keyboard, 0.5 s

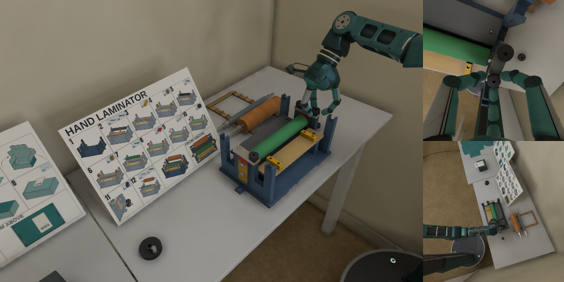R 284 542 740, 4 100 2, 87 -4 50, 32, tips 0 -25 152, 21 12 152, -20 12 151. Base. Camera 695, -5 66 75, 100 7 0

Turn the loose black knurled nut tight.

> a1 s1 k1 q8 j1 thumb 0 1 0 index 1 0 0
